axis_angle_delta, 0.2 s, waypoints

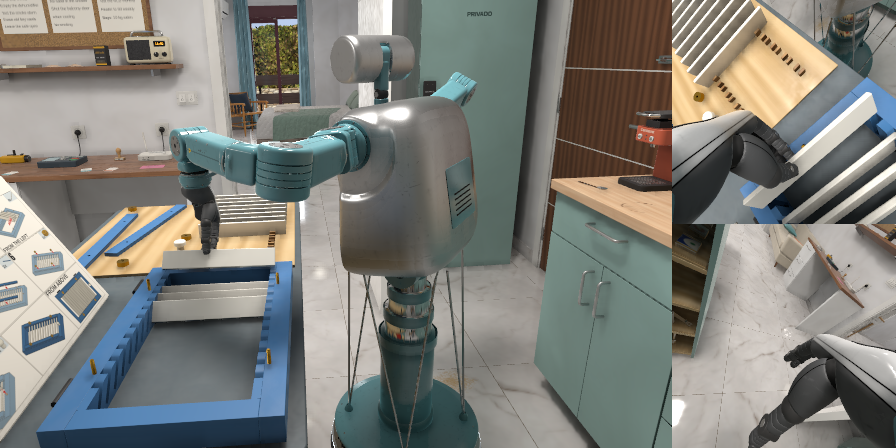R 261 -395 795, -8 0 -100, 100 0 -8, 96, tips 15 -12 123, 21 106 124, 4 106 125. L 238 506 964, -38 49 -78, -47 63 62, 3, tips 15 -37 124, 20 -55 125, 4 -55 125. Base. Camera -499 1140 1340, 52 -79 -33, -84 -54 -2

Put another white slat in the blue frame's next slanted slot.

right position: 0.0 0.0 0.0; rotation: -0.35 0.93 -0.14 0.2
left position: -0.6 0.7 -1.1; rotation: -0.94 0.25 -0.23 1.6; gripper: 0.0; thumb: 0.2 -1.5 -0.6; index: 0.0 1.1 -0.4; middle: 0.0 0.4 -0.2
base: 0.0 0.0 0.0
